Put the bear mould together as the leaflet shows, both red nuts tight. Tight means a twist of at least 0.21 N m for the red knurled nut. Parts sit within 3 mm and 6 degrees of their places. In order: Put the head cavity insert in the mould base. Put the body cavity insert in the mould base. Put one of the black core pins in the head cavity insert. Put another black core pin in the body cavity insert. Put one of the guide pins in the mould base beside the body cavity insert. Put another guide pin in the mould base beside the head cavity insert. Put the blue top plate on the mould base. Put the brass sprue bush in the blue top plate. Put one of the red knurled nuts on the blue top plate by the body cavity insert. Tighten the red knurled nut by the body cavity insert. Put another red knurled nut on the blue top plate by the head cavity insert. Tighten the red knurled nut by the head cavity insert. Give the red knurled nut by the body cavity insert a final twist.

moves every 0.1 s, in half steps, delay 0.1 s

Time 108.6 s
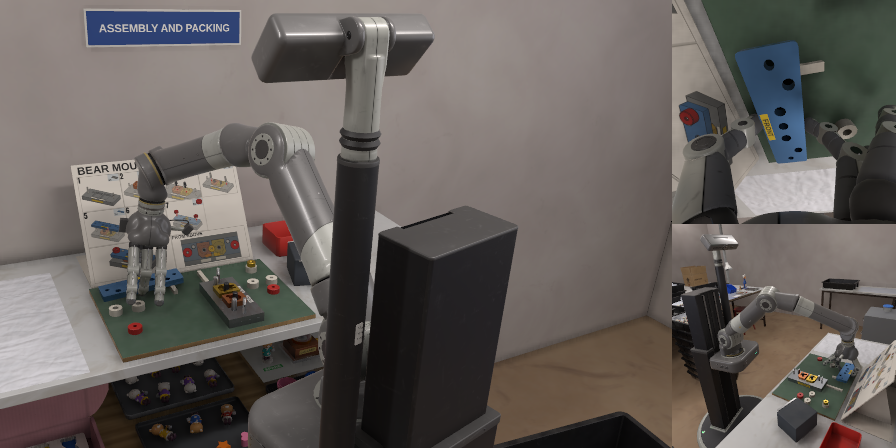C522 R397691620486599494530499404052t500461676i530619662m500536678r470619662e480591566

R500486500i500492506r500492506
R500474500i500492505r500492505
R507462497500506500500i500492505r500492505
R515452497500514500500i500492505r500492505
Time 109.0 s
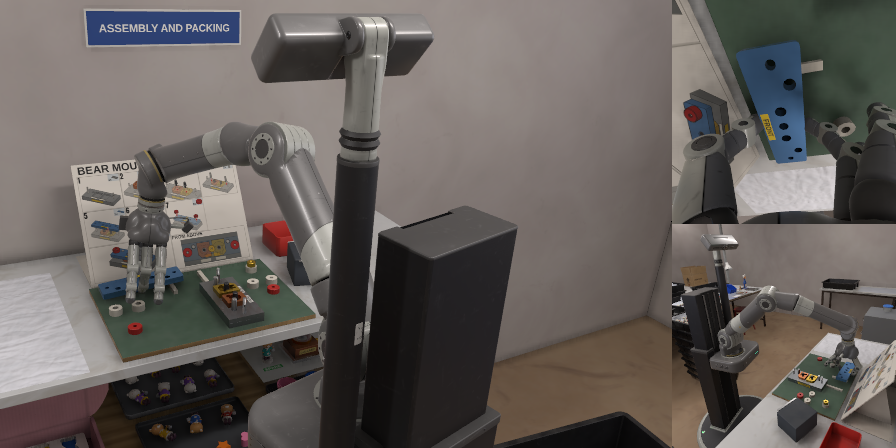C522 R397688620486599494529499404051t500461675i530609669m500536678r470609669e481590564

R530448494500530500500i500492505r500492505
R547448490500546502500i500492505r500492505
R558456486500558502500
R567464484500566502500
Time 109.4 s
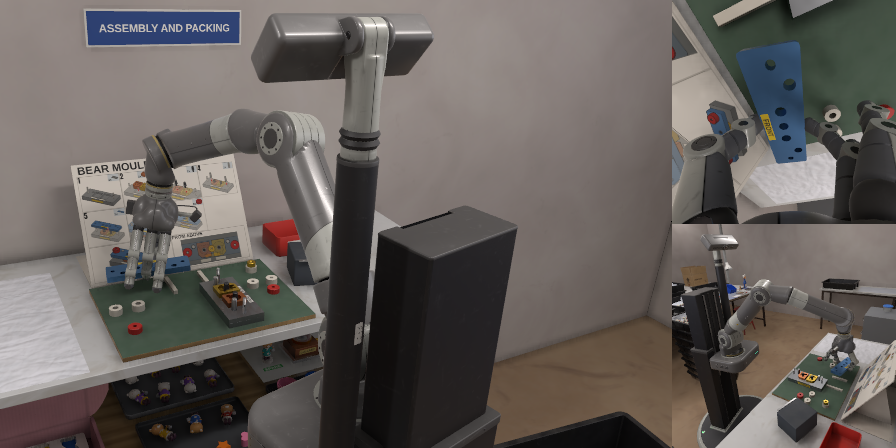C522 R405678618484599499502499400051t500461675i530600674m500536678r470600674e489579555

R569474484500570502500
R573480485500572502500
R573486483500570502500i500501499r500501499
R571492482500570502500
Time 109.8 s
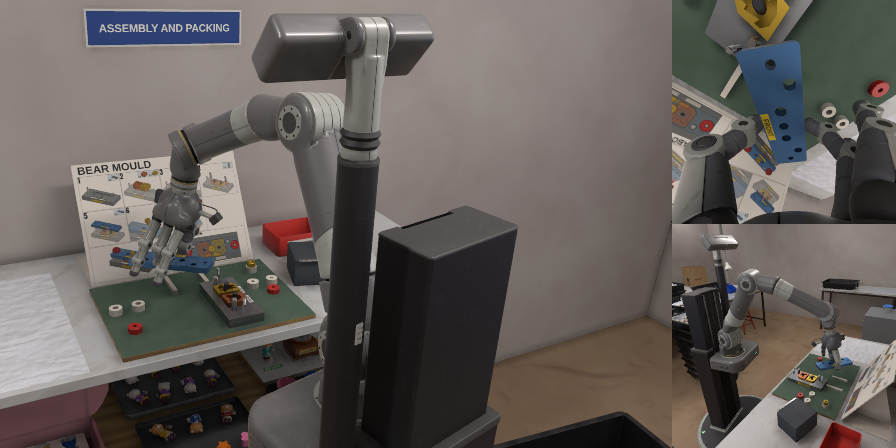C522 R420673615483598508450498414051t500461675i530598676m500536678r470598676e497568541

R571496482500570502500
R569500482500566502500i500498500r500498500
R565504483502558500500
R558508486502550500500i500497501r500497501
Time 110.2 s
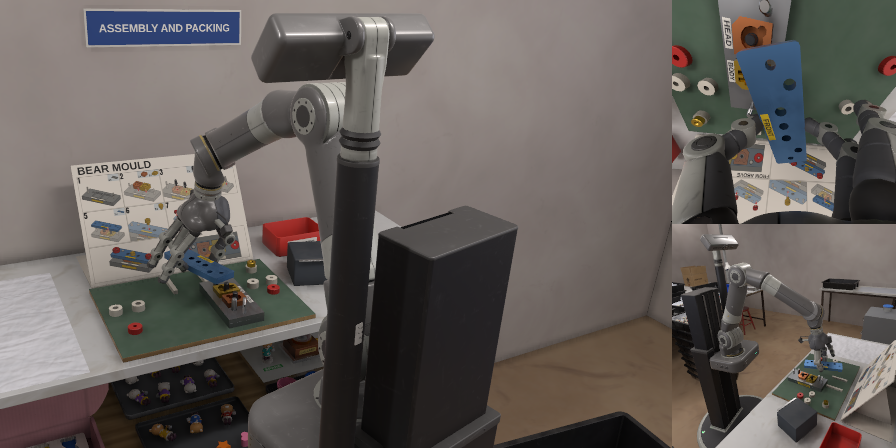C522 R436673611487598516414496450051t500461675i530597675m500536678r470597675e503563530

R545512489500534500500
R532510493500520500500
R515504497
hold
